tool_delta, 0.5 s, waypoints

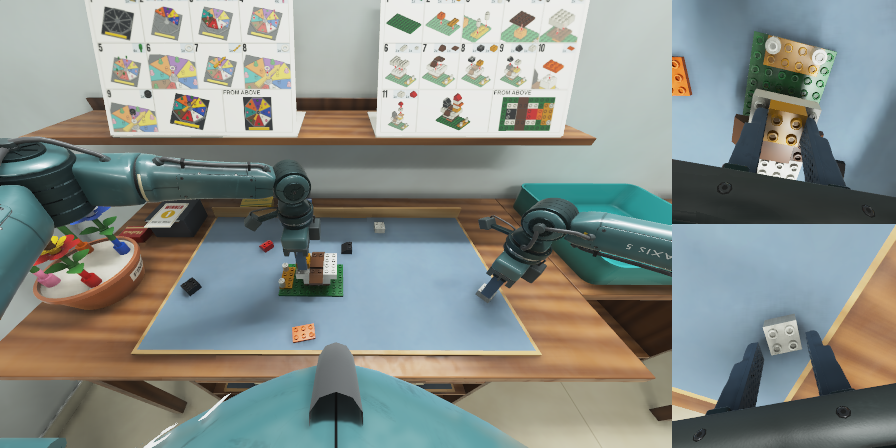R 370 460 295, 1 100 1, 79 -1 62, 41. L -77 414 340, 1 100 0, 1 0 100, 31. Base. Head 0 42. Camera 512, 0 67 74, 100 0 0

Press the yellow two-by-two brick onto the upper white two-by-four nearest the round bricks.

R501501500500500500500 L501500500500500500510 B501500500 E501500
